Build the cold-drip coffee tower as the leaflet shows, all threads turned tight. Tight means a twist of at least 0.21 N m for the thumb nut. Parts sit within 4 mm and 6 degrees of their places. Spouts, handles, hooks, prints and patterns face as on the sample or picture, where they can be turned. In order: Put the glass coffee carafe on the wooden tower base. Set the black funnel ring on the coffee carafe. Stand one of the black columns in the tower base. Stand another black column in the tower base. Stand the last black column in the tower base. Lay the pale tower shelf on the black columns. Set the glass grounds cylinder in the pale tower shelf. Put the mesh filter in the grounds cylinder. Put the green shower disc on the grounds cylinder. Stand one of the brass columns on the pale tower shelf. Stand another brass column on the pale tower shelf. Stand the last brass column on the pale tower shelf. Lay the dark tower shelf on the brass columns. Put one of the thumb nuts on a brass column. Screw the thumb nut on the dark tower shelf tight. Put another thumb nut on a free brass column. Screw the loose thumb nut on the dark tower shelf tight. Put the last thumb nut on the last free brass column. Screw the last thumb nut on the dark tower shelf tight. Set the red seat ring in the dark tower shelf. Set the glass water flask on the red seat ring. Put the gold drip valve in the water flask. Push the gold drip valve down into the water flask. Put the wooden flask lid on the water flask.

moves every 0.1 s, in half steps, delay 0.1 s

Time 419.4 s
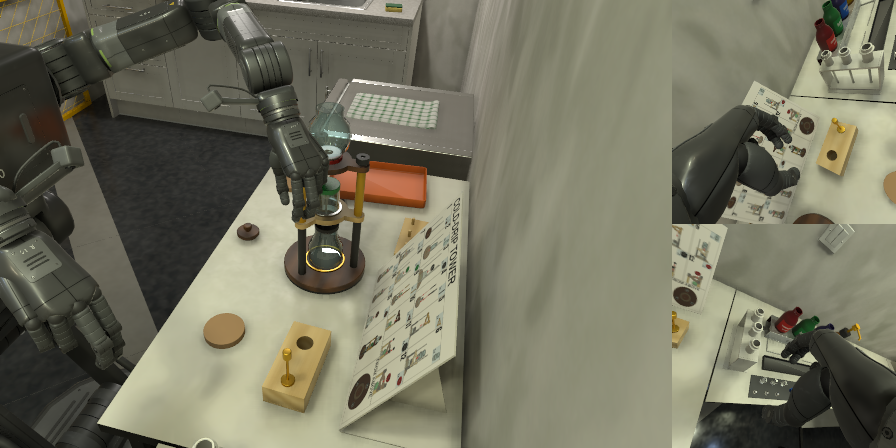C537 R434615341500600500583500444070t516505624i521590625m504589625r490540566l479539560e366593297 L489621408499600501443499582034t515477624i523429626m506429625r490460566l478461560e446567499

L498580435e519532432
L499582434e516536427
L499584434e512542426
L499580438
L499582440
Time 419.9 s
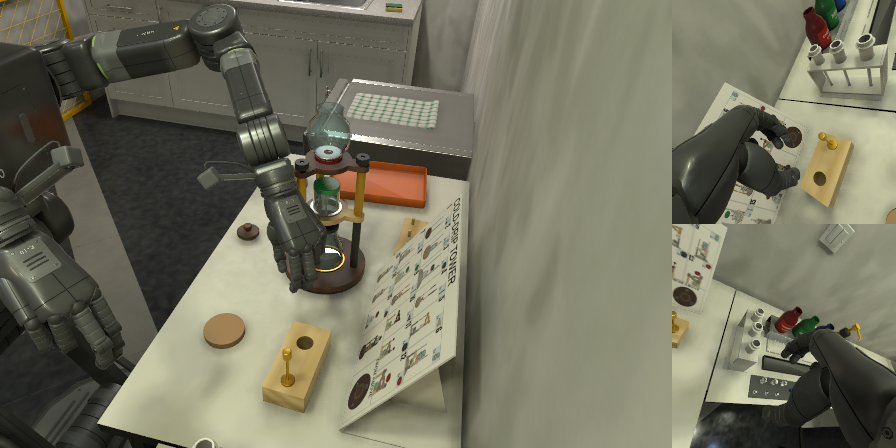C537 R434615341500600500583500444070t516505624i521590625m504589625r490540566l479539560e366594297 L489643390499600500442499582034t515478624i523429626m506429625r490460566l478461560e450577480

L500574442
L499560457
L499540474
L500520489
L498504499501500498500
